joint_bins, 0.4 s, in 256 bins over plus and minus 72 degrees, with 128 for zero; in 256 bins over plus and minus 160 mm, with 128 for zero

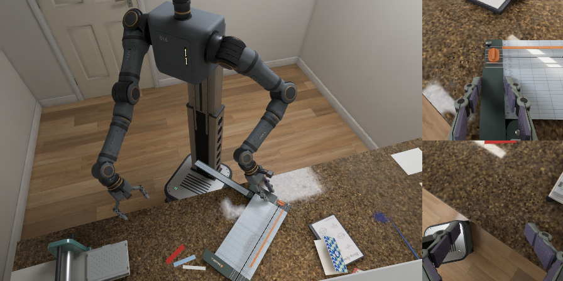R joints 49 -16 21 21 -64 108, 596 72 62, 3 51 -86, 97 -23 -10, 106. L joints -39 44 107 -5 -75 113, 247 530 33, 5 66 -75, 100 -9 -1, 42. Torso joints 932. Camera 865 566 1101, -56 -30 -78, -48 88 1

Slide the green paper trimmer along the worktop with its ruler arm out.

126 128 131 127 127 129 255 123 141 123 140 132 140 76 128
